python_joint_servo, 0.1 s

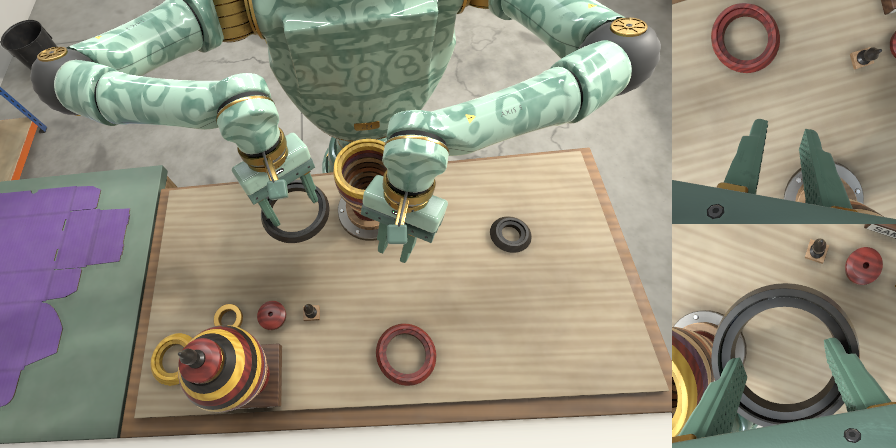R joints 117 44 -95 120 127 -98 76, 440 -144 1079, 18 10 -98, 50 -86 0, 65. L joints 110 20 -94 95 116 -93 73, 527 19 1062, 27 -14 -95, -51 -86 -1, 28. Torso joints 316. Base. Camera 771 -21 1679, -43 -8 -90, 5 99 -11
right.servo_j([2.043, 0.765, -1.661, 2.094, 2.220, -1.716, 1.326])
right.gripper.move(0.065)
left.servo_j([1.920, 0.343, -1.633, 1.652, 2.025, -1.616, 1.271])
left.gripper.move(0.028)
torso.move(0.316)
base.move(0.000, 0.000, 0.000)

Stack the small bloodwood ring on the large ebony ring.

right.servo_j([2.111, 0.677, -1.646, 2.103, 2.293, -1.720, 1.398])
right.gripper.move(0.068)
left.servo_j([1.811, 0.337, -1.636, 1.557, 1.867, -1.529, 1.181])
